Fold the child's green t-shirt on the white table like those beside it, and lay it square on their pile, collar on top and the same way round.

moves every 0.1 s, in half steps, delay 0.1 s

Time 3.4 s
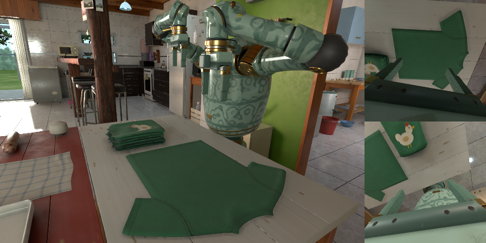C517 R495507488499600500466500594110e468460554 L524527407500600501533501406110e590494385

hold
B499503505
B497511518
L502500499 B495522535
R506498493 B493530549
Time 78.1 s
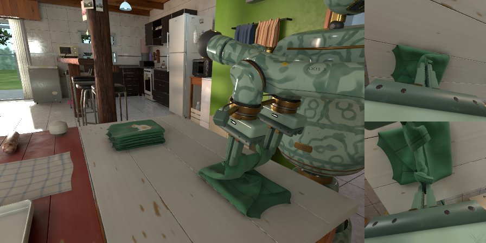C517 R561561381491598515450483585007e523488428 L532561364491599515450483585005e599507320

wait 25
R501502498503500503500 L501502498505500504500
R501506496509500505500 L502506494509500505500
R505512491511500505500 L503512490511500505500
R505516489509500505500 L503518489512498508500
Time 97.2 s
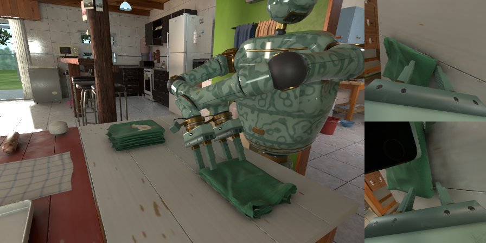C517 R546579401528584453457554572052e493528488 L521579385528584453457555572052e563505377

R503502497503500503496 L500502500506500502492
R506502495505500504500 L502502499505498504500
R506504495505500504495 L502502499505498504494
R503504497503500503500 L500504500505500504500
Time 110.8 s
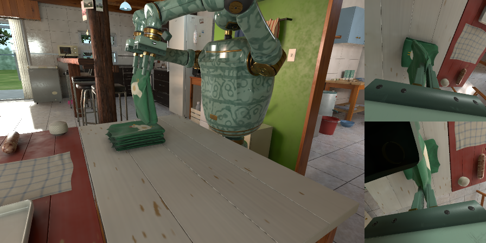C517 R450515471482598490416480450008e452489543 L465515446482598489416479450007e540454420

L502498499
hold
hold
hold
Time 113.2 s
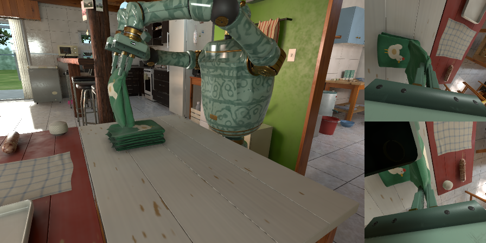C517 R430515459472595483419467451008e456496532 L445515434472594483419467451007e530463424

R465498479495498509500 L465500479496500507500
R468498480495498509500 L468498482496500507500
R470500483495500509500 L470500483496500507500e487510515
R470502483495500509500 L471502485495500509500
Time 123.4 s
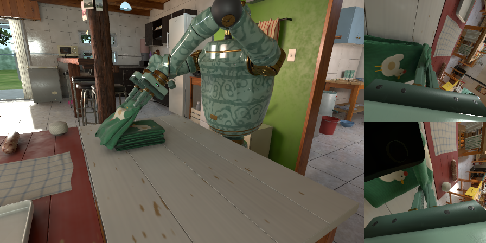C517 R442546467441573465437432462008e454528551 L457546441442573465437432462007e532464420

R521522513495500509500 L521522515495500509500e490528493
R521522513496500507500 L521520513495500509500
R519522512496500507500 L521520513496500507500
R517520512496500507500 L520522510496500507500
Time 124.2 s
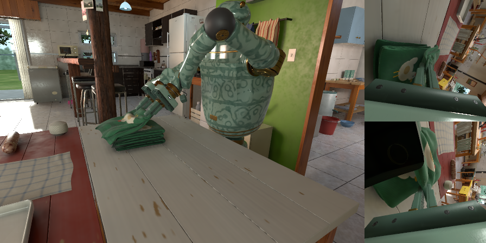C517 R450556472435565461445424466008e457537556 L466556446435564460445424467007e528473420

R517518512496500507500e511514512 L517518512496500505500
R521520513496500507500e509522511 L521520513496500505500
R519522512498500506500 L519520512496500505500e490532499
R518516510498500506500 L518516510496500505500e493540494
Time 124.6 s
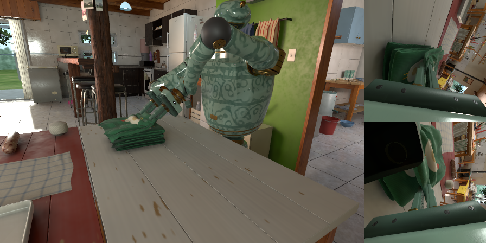C517 R454560474432560459448420469008e459541559 L470560448432560459448420469007e525480420

R520516510496500505500 L520518510498500506500e492536500
R516512509 L516514509e492522506
R510510507499500502500 L510508507499500502500e494512507
R505504504 L505504504498500501500e497508503
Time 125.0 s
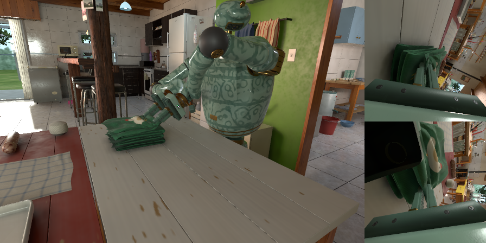C517 R457563476430558458450419470008e461544561 L473564450430558458450419470007e524486419

R504500501
hold
hold
hold
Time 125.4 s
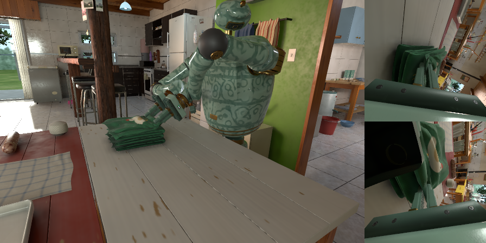C517 R458564476430558458451418470008e461544561 L473564451430557458451418471007e523487420

L502498501
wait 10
R504500501499500502500 L504498501501498502500
R505500504497500503500 L505500504501498504500
R509502505496500505500 L507502504498500506500
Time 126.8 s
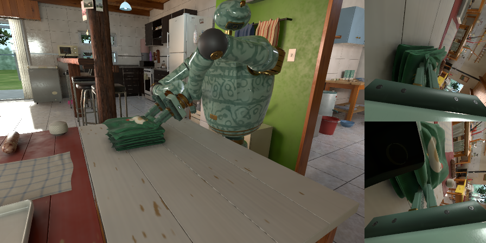C517 R458564476430557458451418471008e462544561 L474564451430557457452418470007e523487420

R511504505496500507500 L511502505496500505500e499524498
R511502505496500507500 L512502508496500507500e500534494
R511502505496500507500 L511502505496500507500e499530498
R510502507496500507500 L509502505496500507500
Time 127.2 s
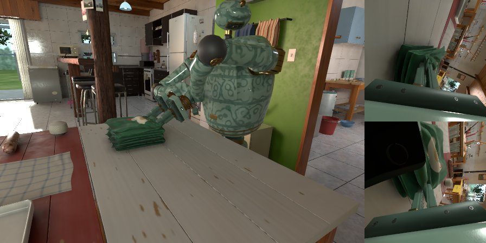C517 R460565477427553456454415473008e463546562 L475565452427553456455415472007e523492419

R508504507496500507500 L509502505496500507500
R509504505498500508500 L508502507496500507500e495520503
R511506505498500506500 L508504507496500507500e499530498
R509506505 L507502504e504532493
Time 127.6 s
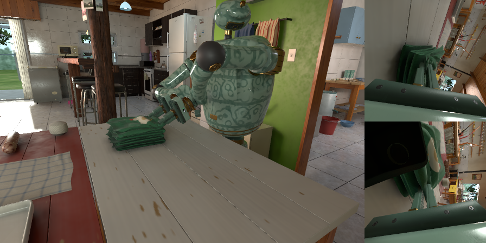C517 R462565478424547455460412476008e464547563 L477566453425548455459412475007e522496420

R505506504499500502500 L506500502497500503500e505522491
Le503514497
hold
L500500500
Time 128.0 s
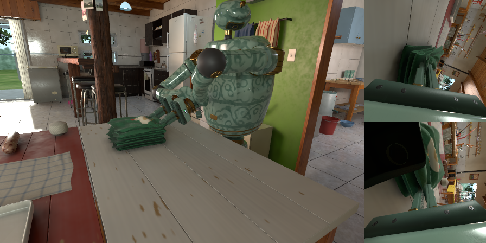C517 R463566479423545454462410477008e464548563 L478566454424546454461411476007e523502419

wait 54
R502500501501500498500 L500498500
R502498501501500496510 L500496500500500500503
R500494500 L500492500
R502498501501498496503 L500492500500500500509
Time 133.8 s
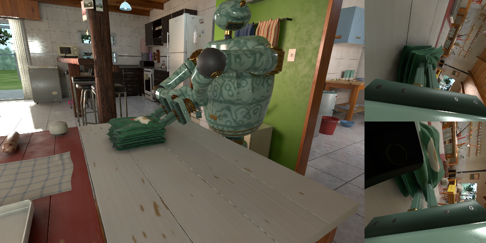C517 R463565479423545454461411477016e464548563 L478566454424546454461411476010e523501419

R498494499 L499490498
R496492499500500500510 L497490497500500500509
R496490499 L497490497
R498494499501500498510 L496490499500500500510
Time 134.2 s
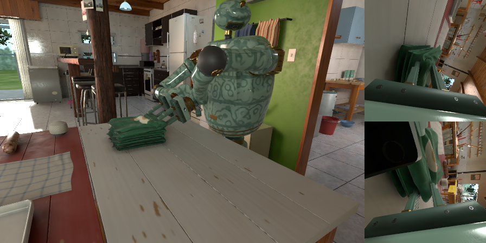C517 R462564479424546453461411477027e464547563 L478564453424546454461411476028e523500418

R496492499 L496492499
R498496499 L498494499
R502496501 L502496501
R507498504 L507498504501500498500
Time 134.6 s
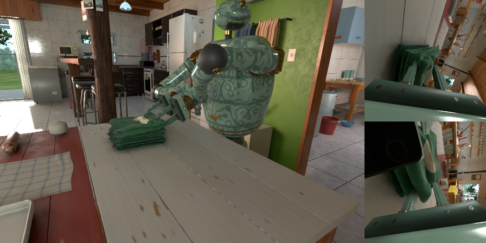C517 R462562478425547454460412476038e463547563 L477562453424546454461411476038e524498418

R514498508502500499500 L514500508
R519498512503500497500 L519498512501500498500
R521498513 L521498513502500499500
R523498513501502498500 L523498513502500499500
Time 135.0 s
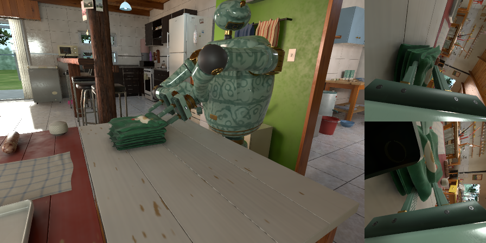C517 R464562480425548454459412475038e465549563 L480562454424547455460412476038e524499418

R524498511 L523500513501500496500
R520500510501500498500 L519500512e493500510
R514500508501500496500 L514500510501500498500
R508500507e502504499 L510500507
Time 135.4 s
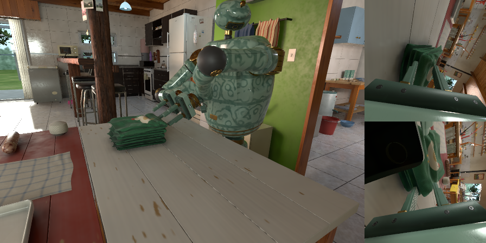C517 R469562482426549455457413475038e469553564 L484562457425549455458413475038e523500419

R505500504
R502498501502500501500 L502498501501500498500
L500498500
hold
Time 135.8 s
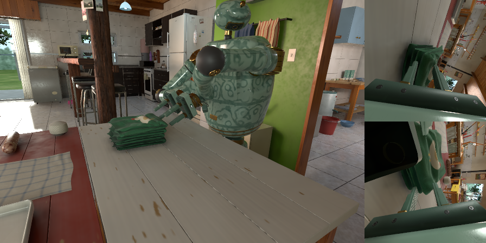C517 R470562483426551455456414474038e469554563 L485562458426550455457413474038e522500420

hold
R501494502501500496500 L502494501502500499500
R503488503502500492500 L502486501504500495500
R503480503504500493500 L504478499504500493500
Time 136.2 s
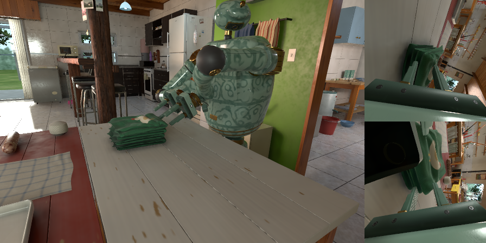C517 R470562483426551456456414474038e469554563 L485562458426550455457414474038e523499419

R503472505504500493500 L504472499505500491500
R501470504504500493500 L504470499505500491500
R499472504504500493507 L503470497505500491507
R491474502507500492500e518512480 L497474491505500491500
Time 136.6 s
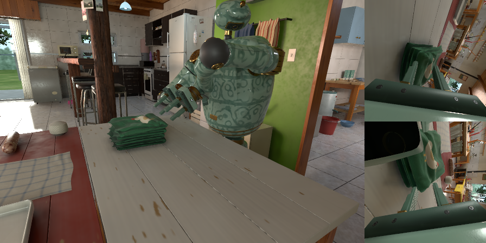C517 R470557484430557457451418471038e473557561 L486557458429556457452417471038e525494416

R482476499508500488507 L488478484508498488505
R471480493508500486500 L478478475508498486500
R459480490508500488505 L471478466508500486505
R453478488508500488500 L467478463508500488500
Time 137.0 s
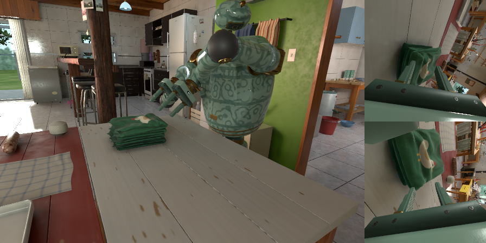C517 R466551484436566461444425466049e477560556 L484551455435565461444424466050e531489410

R452478487506500487505e480478475 L465478462508500488505
R457478489506500487500e457458485 L468478467508502488500
R463474491508500488510e442438493 L475476474508502486510
R471470493508500486500e435424499 L482472478507500485500
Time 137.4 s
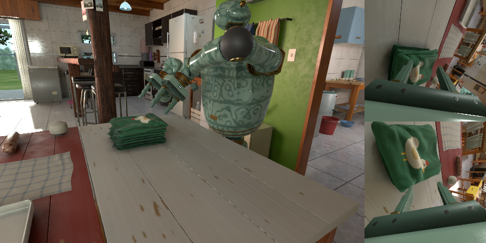C517 R457547481442573464438432462059e472554551 L477547447441573465438432462060e539488403

R478466496509500484510e436414504 L487468481507500485510
R482462497509500484500e440410505 L488464484509500484500
R482458497509500484510e451410504 L488458486511500485510
R484458497509500484500e461416503 L489458486509500484500
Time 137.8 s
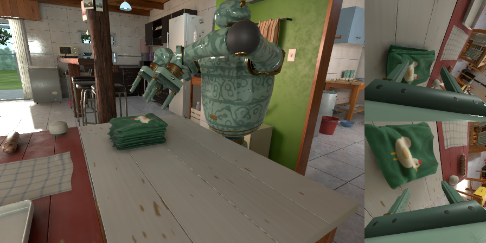C517 R450540479451582471430443457079e458536551 L473539442451582470430443457080e542484401

R486458498507500483510e470422501 L491458489508500486510
R488462498507500483500e476428503 L492462491508500486500
R490466499508498486510e483434501 L494468492509500484510
R494474500508498486500e490446499 L495478494509500484500
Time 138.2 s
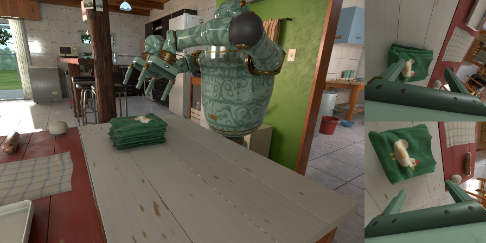C517 R447531479462590477423456454099e451518552 L470531440461589477424455454100e543479402

R496484499508500486500e493460496 L499486498508500486500
R498492499505500491500 L501492498
L501496498501500498500
hold
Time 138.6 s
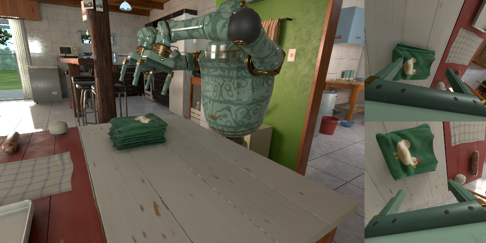C517 R446527478471594482420466451109e449509551 L470527439470594482420465451110e542478403

L501498502500500500500
R500500500500500500484 L499500502500500500484
R499504498 L496504501
R496508493500500500477e501500498 L492508500500500500477
